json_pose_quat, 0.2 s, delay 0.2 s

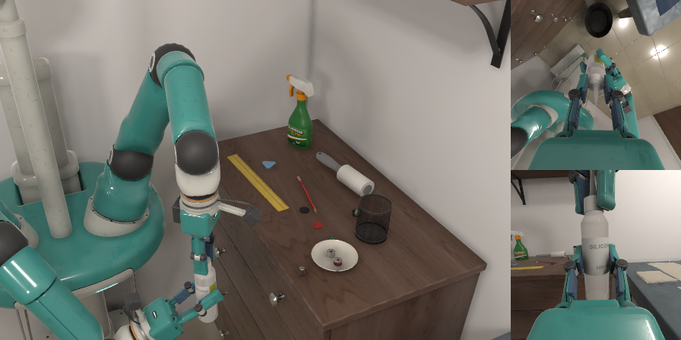R 500 234 124, 1 91 42, 100 -1 0, 37. L 501 227 202, 0 0 -100, 77 -63 0, 26. Camera 1227 1 899, -76 35 -55, 42 91 0
{"right": {"position": [0.500, 0.234, 0.124], "rotation": [0.593, -0.384, -0.377, -0.598], "gripper": 0.037}, "left": {"position": [0.501, 0.227, 0.202], "rotation": [0.001, 0.904, 0.428, 0.001], "gripper": 0.026}}

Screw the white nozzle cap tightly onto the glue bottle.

{"right": {"position": [0.500, 0.234, 0.125], "rotation": [0.597, -0.383, -0.378, -0.595], "gripper": 0.030}, "left": {"position": [0.501, 0.228, 0.201], "rotation": [0.001, 0.954, 0.300, 0.000], "gripper": 0.016}}
